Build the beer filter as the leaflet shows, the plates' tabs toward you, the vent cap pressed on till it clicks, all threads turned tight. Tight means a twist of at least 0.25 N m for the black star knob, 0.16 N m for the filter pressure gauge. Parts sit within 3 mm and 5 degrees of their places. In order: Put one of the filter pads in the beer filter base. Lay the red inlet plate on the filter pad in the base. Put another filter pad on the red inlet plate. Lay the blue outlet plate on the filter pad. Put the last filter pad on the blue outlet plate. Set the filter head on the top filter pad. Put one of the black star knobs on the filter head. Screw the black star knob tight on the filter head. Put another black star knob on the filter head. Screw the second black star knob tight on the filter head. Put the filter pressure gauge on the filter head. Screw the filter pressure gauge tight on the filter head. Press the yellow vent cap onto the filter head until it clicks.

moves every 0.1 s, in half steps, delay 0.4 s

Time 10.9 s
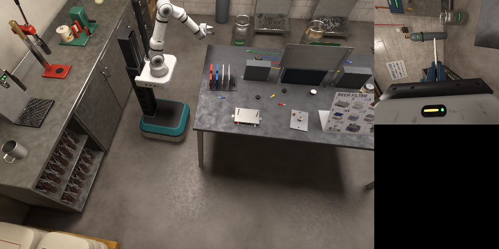C558 R520813688522540589496591459003e447720620

B506498460
B508498452
R503500497 B510498443
B512498434
B513497424
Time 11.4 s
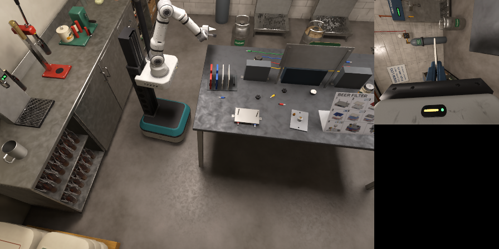C558 R526812680528541587494591459003e449720616

B513497417
R498500499 B514496410
R500500496500502500500 B515495403
B515494396
B516493392
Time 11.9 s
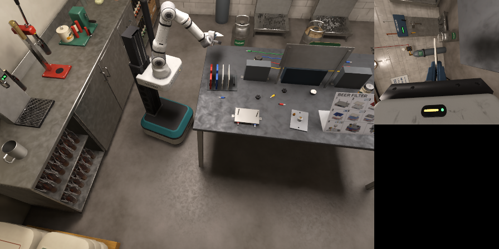C558 R542812657542541581487591461003e455720606

R501500498 B517491390
B517491387
B520489385
B523487390
B521490392
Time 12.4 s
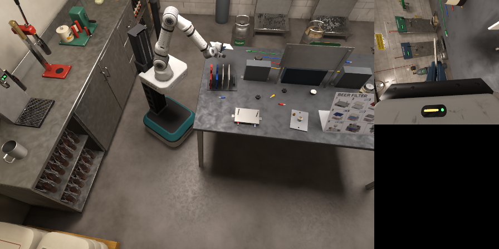C558 R557813614563541566477591466003e459720590

B520488393
B522483402
B519486404
B515486405
B518479420
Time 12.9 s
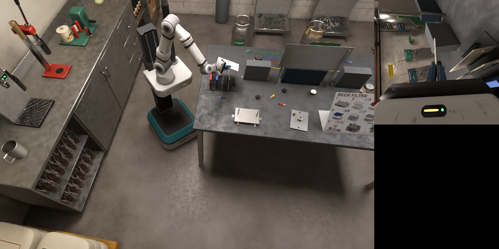C558 R558813560582541540466591476003e458720569

B517479424
B513481423
B514476432
R494500496500500500500 B512474437
B507476437
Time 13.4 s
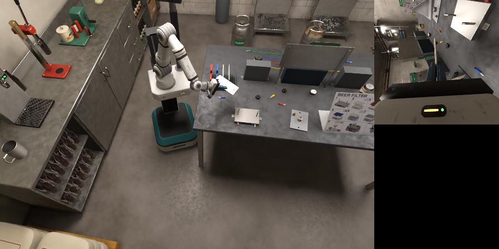C558 R542813507591540513461591489003e452720550

R509498511 B507472446
B507470456
B504471460
B503469467
R501500502 B503467478
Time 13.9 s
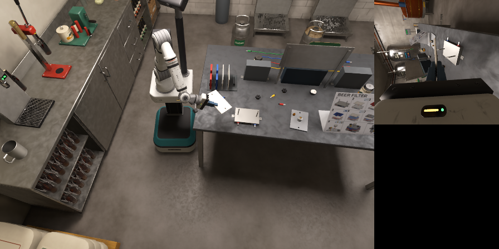C558 R525813477591541492459591497003e444720537

B501468481
B500467485
hold
hold
hold
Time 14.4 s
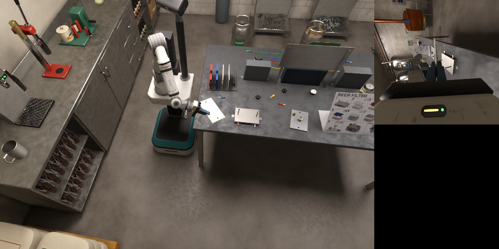C558 R514813464590541483459591501003e440720532

R501500502
hold
hold
hold
hold
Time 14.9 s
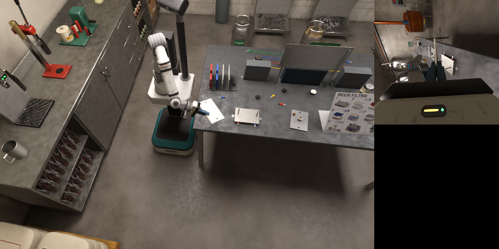C558 R513813463590541482459591501003e440720532

B500500500
E509502
E529506
E558512
E591519
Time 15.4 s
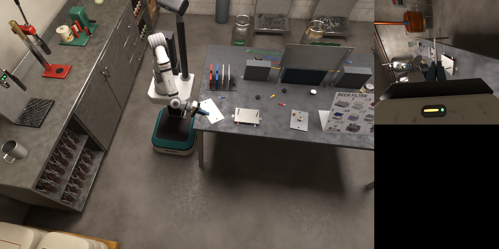C558 R513813463590541482459591501003e440720532

E621525
E646531
E662534
E671536
E670535
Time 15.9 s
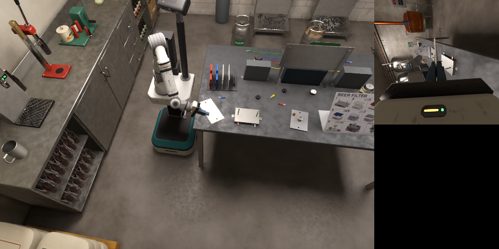C558 R513813463590541482459591501003e440720532

E660533
E642530
E616524
E584518
E550510
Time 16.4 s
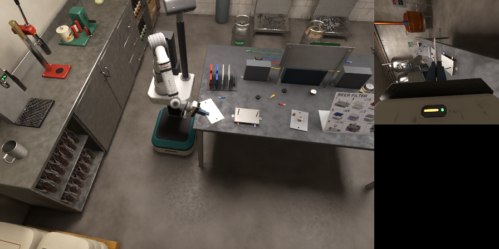C558 R513813463590541482459591501003e440720532

hold
hold
hold
hold
hold
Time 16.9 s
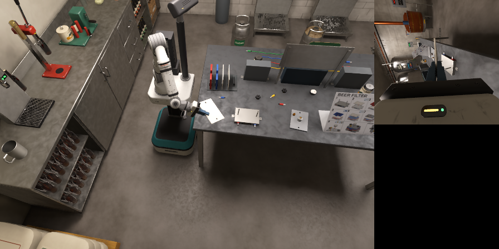C558 R513813463590541482459591501003e440720532

hold
R510504499502496499500
R526508499503490495500
R547518497508482491500
R566524497511476485500
R577528498511472482500
R581528502511470482500
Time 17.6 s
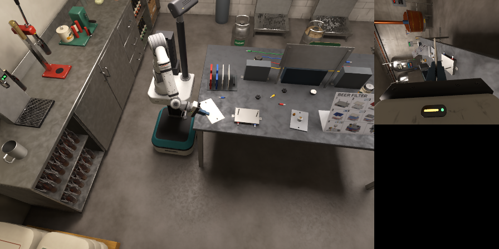C558 R515813463591540485460592501003e442721530

R582526504511468482500
R582526507510468481500
R583528508507468481500
R581528512507466481500
R581526515506466482500
